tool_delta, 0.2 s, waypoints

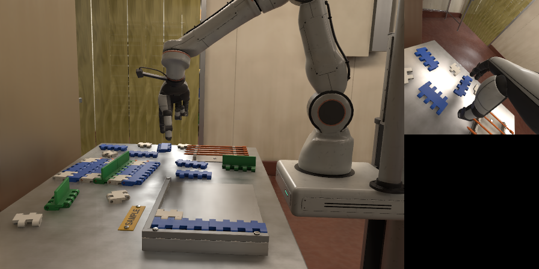R -117 241 1289, 1 100 -2, -15 2 99, 114, tips 21 -1 176, 34 134 178, 9 134 178, -14 57 94, -30 55 84. Base. Camera 315, 0 19 98, 100 -2 0

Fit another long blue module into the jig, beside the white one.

R501532518497500508500t500500500m500501500r500500499l500500500
